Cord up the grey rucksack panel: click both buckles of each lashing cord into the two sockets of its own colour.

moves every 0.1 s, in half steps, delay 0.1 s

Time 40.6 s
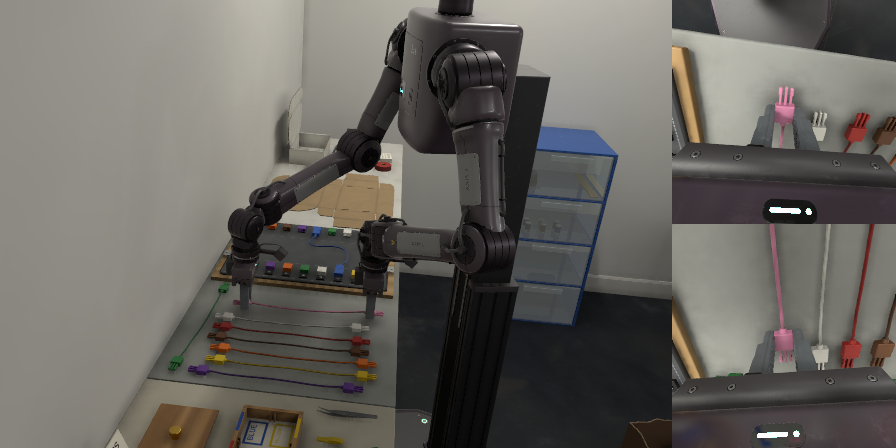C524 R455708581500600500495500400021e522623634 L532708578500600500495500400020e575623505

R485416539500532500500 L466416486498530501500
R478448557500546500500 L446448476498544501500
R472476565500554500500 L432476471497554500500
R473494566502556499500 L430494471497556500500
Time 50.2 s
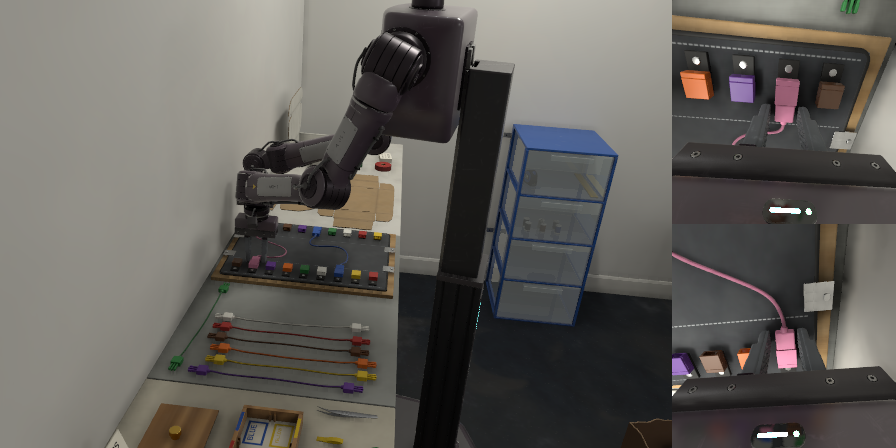C524 R448707687500600501400500510032e533623673 L455707635500600500400500510031e501623568

R503448490500494500500 L514448495500494500500
R505450484500486500500 L530450487500488500500
R507468467500474500500 L556470475500474500500
R509488450500460500500 L582490462500460500500
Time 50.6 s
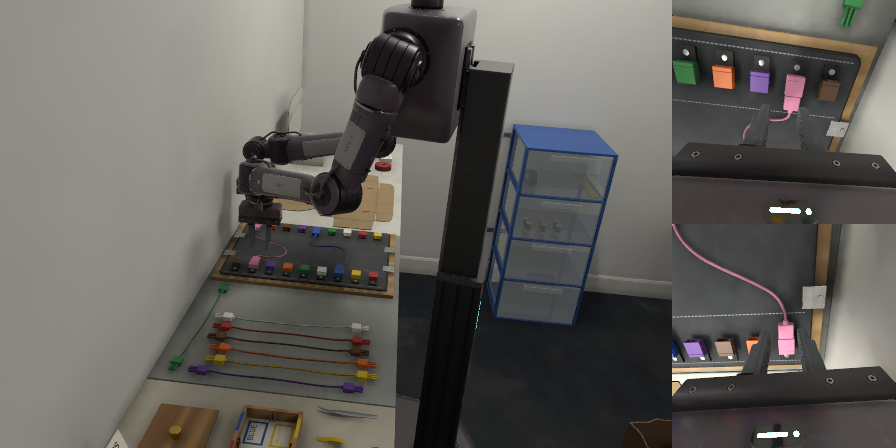C524 R448697684500600501400500502032e537625672 L459696633499600500400499503031e507626567

R511498439500452500500 L599500452500450500500
R512500433500448500500 L607502448500446500500
R510500431500448500500 L609502449499446498500
R512500433500448500500 L611500450499448498500
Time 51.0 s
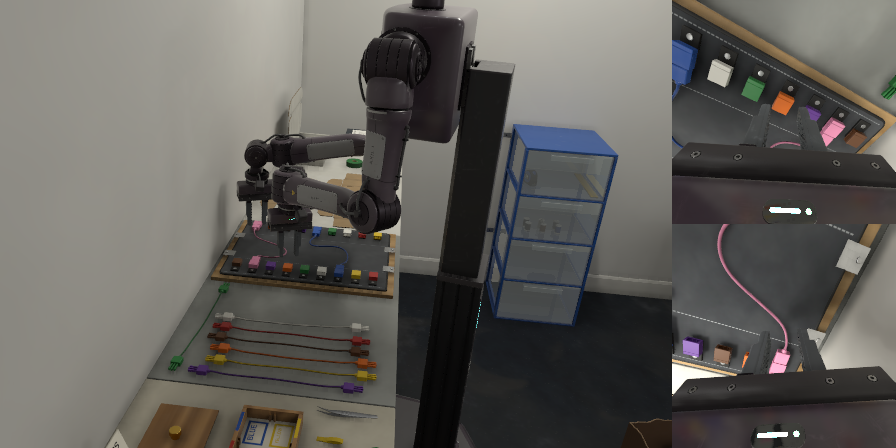C524 R450696670500600501406500465032e540626671 L481696623499600500406499465031e527630555

R510498434499446498500 L609500451500448500500
R510498434499446498500 L607500453500446500500
R510500434500450500500 L603500454500448500500
R510500441500454500500 L595500457500454500500
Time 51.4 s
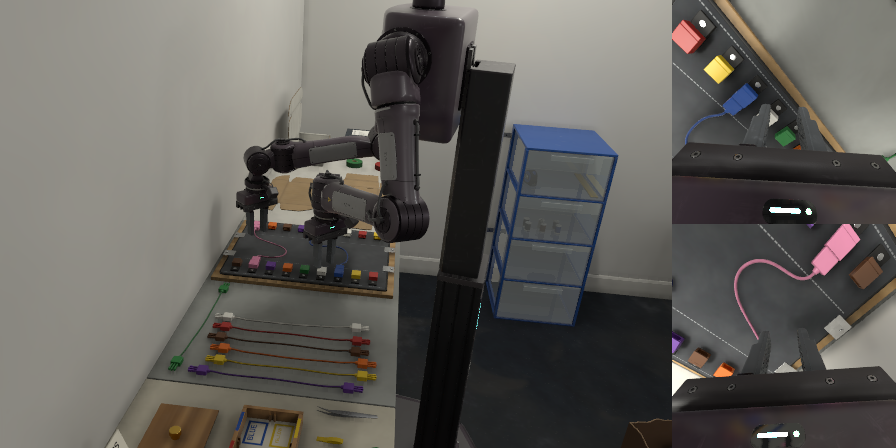C524 R452696656500600501428501431032e540626669 L505696612500600500428499430031e539625536

R508498458500466500500 L573502467502466499500
R505498474500480500500 L545500480502478499500
R503500490497490500500 L522500493500488500500
R502500499
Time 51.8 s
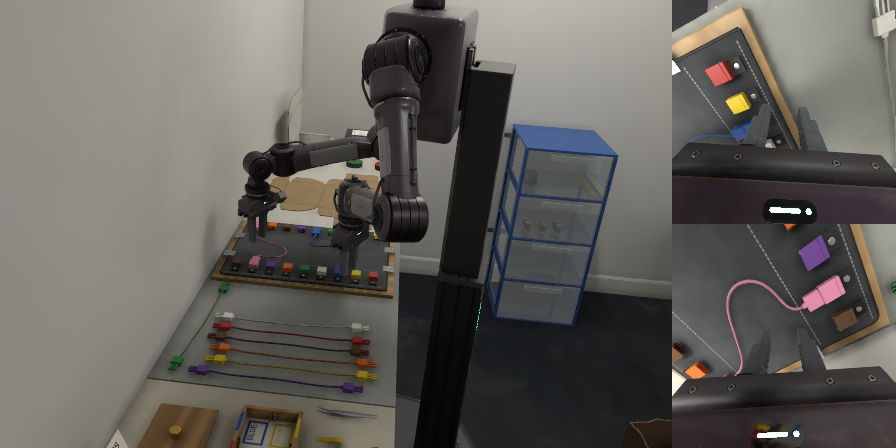C524 R453696647500600501446501416032e540626668 L518696606500600500447500415031e537618521

R504500502500500500500
R503498500
hold
hold
hold
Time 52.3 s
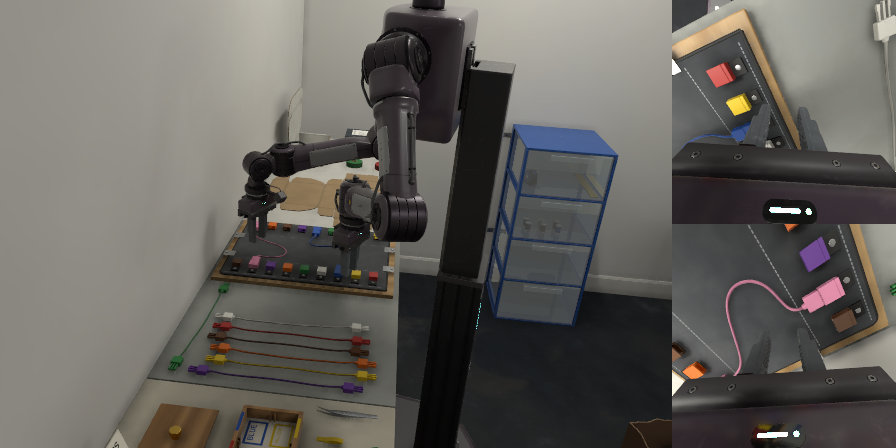C524 R454696647500600501446501416032e540626667 L518696606500600500447500415031e536618521

L502500503
R501498504 L501500504
hold
hold
R503500500
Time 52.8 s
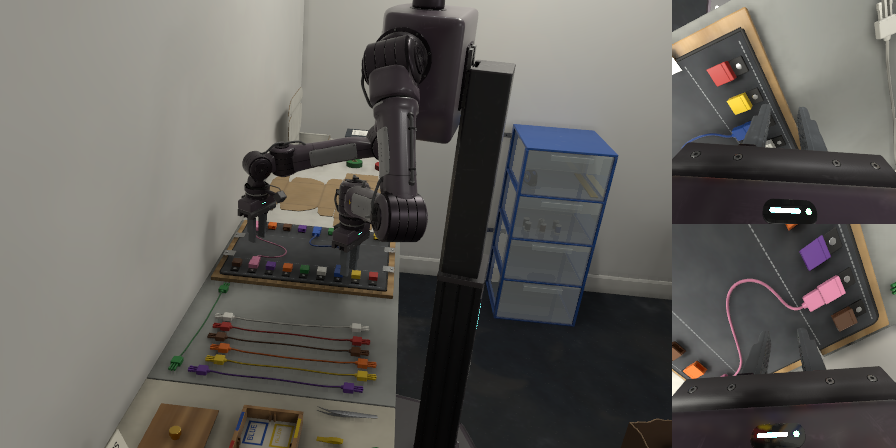C524 R453696647500600501446501416032e540626667 L518696606500600500447500415031e537618521

hold
B500501503
B500503514
B501507528
B502511542
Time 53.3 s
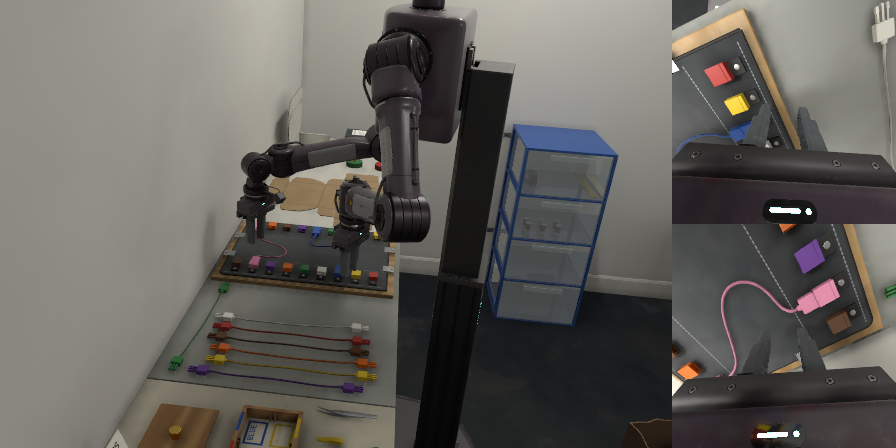C524 R452696644500600501448501414032e539626667 L518696604500600500449500414031e538618520

B502514554
B501517563
B501518569
B502518571
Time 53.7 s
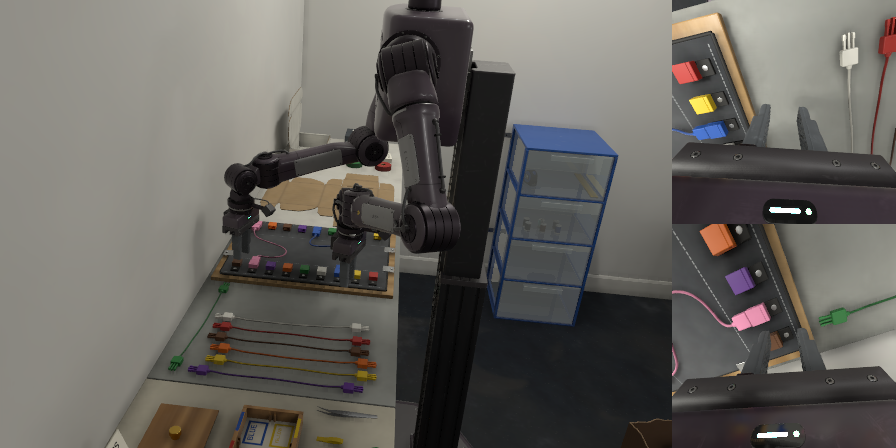C524 R445697618500600501464501407032e528626656 L517696590500600500465500406031e550618512

B502518570
B501517566
B501515560
B501513550
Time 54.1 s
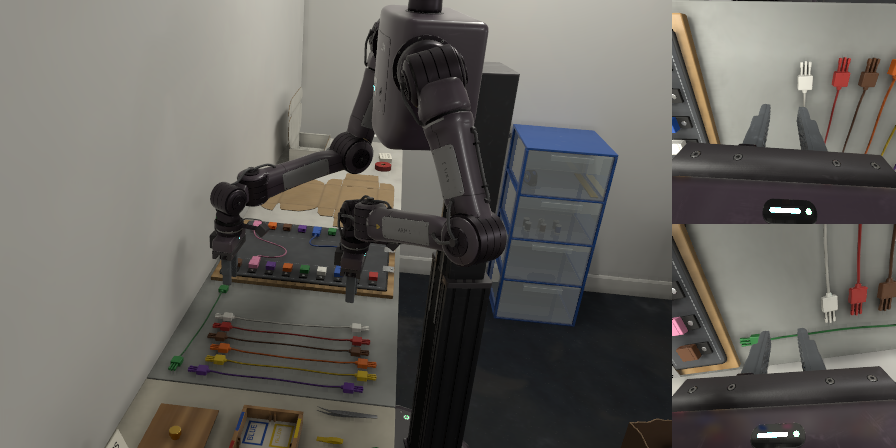C524 R444697585500600501484501401032e516626640 L520696573500600500485500401031e569618504

B501510538
B501506523
B501502510
hold
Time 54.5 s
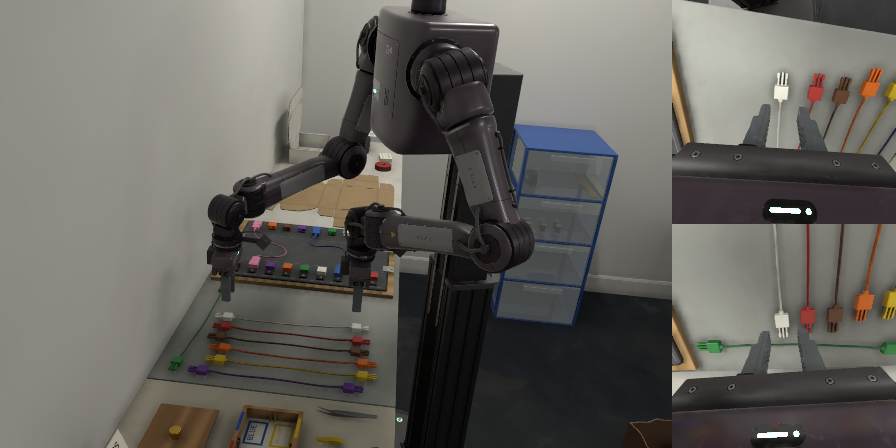C524 R446696569500600501494501400032e511626630 L523696565500600500496500400031e580618501

hold
hold
hold
hold
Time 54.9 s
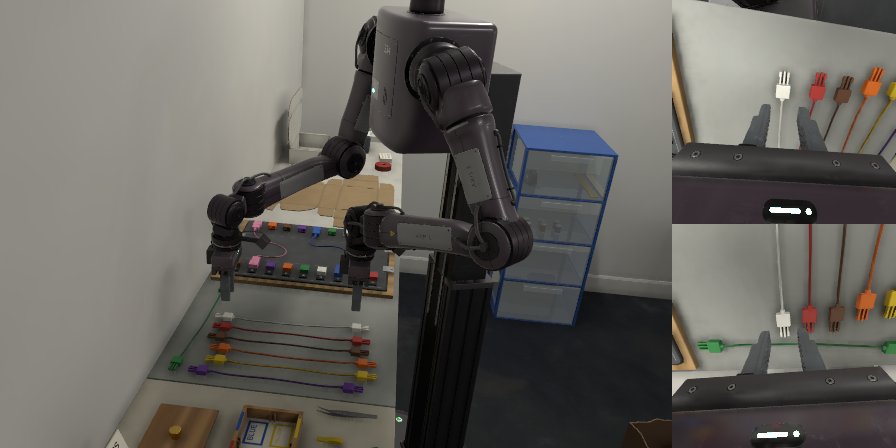C524 R446697570500600501494501400032e511626630 L522696566500600500496500400031e580618501

hold
hold
hold
R502512503 L502512503
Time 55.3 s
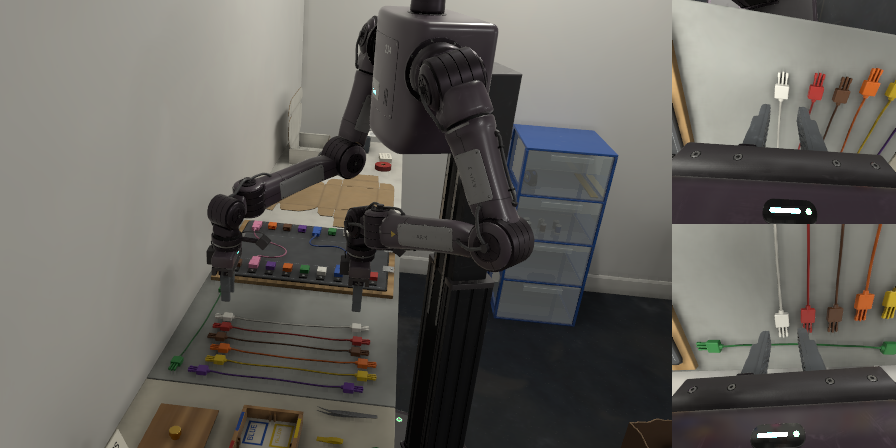C524 R446696569500600501494501400032e511626630 L522696565500600500496500400031e580618501

R502528506 L504528505
R502546506 L504548505
R502560506498500501500 L504562505500502500500
R502556506 L504556505
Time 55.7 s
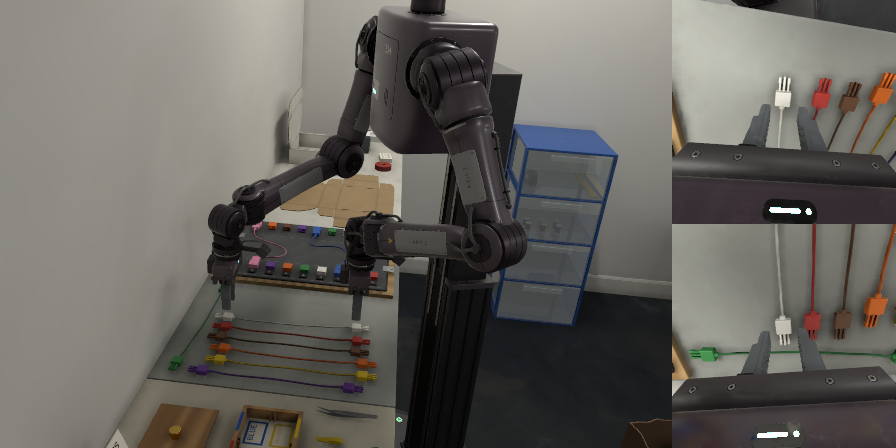C524 R446704570500600501494501400032e509626630 L523704566500600500495500400031e577619500

R501540504 L502542503
R501524502 L502526503
R504512502 L502514503
R504504502
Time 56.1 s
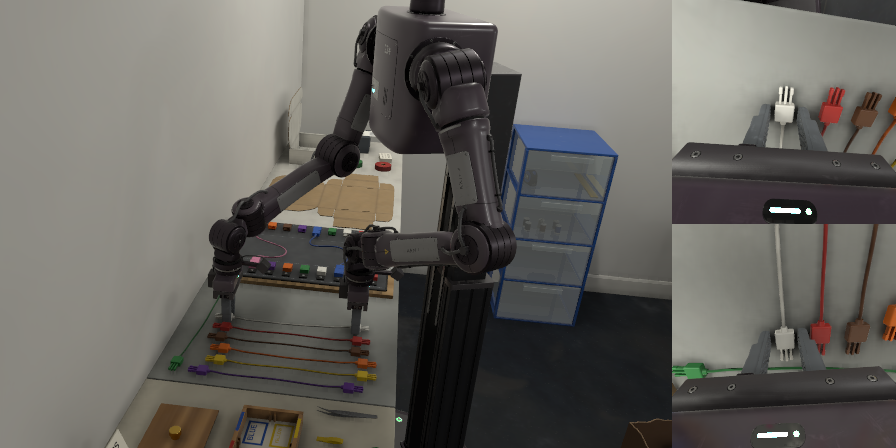C524 R446713571500600500494500400032e507625629 L523713566500600500495500400031e573621501

hold
hold
R501498502499500498468 L501500502500500500468
hold
R500498500
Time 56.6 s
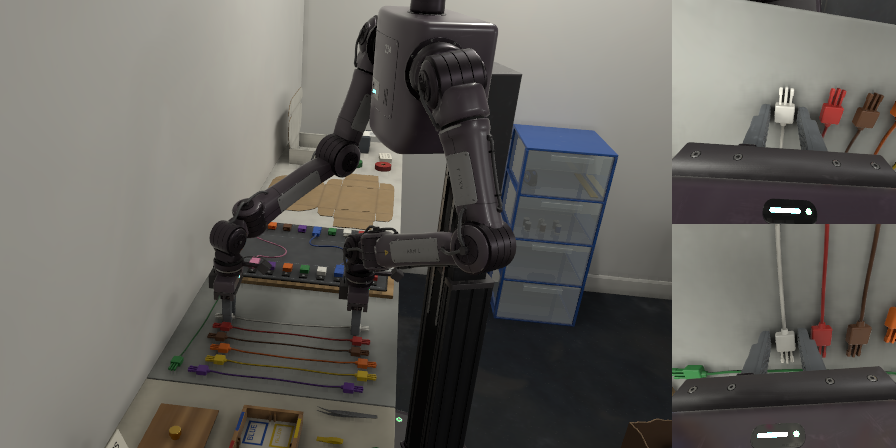C524 R446713571500600500494500400032e507625628 L523713566500600500495500400031e573621501

hold
hold
hold
hold
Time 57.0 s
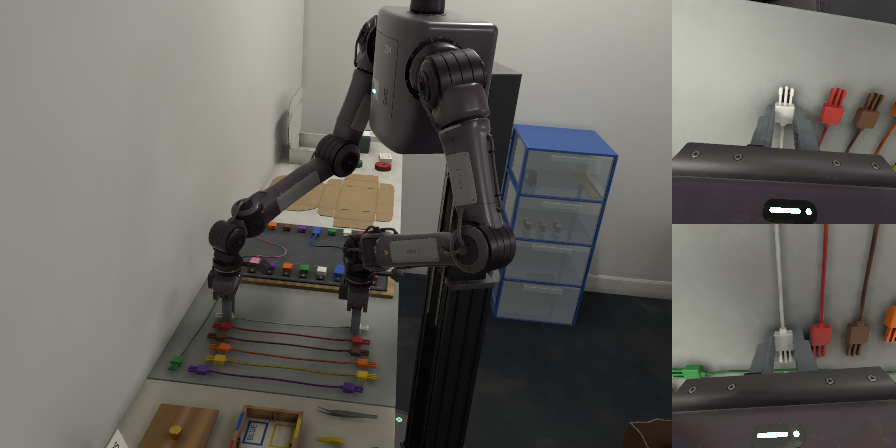C524 R446713571500600500494500400021e507625628 L523713566500600500495500400020e573621502

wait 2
Re483496508
Re471492512
Re470490510
Re470488508 L501498502
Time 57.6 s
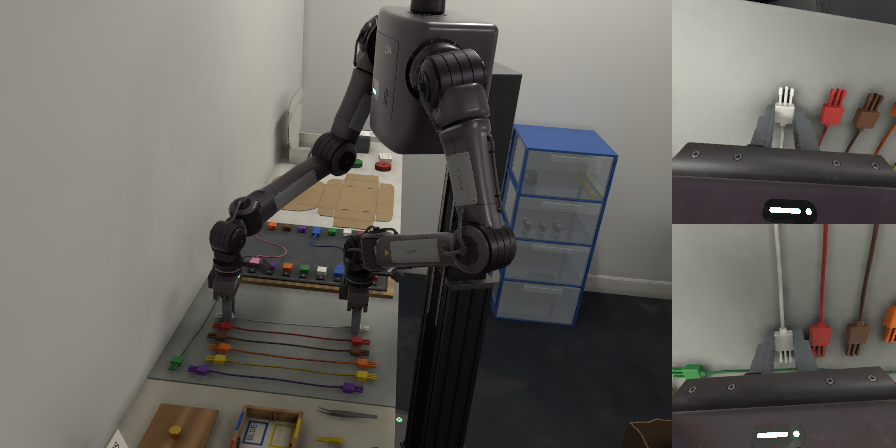C524 R446713571500600500495500400021e504624630 L523713566500600500495500400020e573621501

R501490502e478490507 L503488500
R503468500500500500500e496498508 L503468500
R505438506500502500500 L503440500500502500500
R510410523500508500500 L503410500500508500500
